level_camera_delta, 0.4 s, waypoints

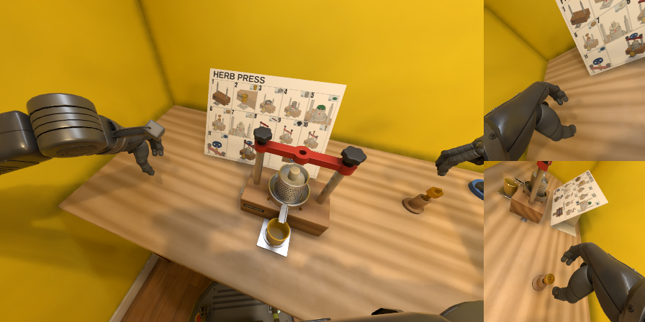R 528 329 236, -1 100 0, -78 0 63, 56, tips 15 12 124, 23 82 125, 6 82 125, -10 40 66, -21 39 59. L -234 344 297, -1 100 0, 8 0 -100, 52, tips 15 -13 125, 24 -80 126, 7 -80 125, -10 -40 66, -22 -40 60. Base. Head -5 45. Camera 488, 0 76 65, 100 0 0

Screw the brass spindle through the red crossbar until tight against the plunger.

R505530500500495499499t500499500i500500500m500500500l500500500 L499500500t500500500i500500500m500500500r500500500l500500499 B500500500 E499500
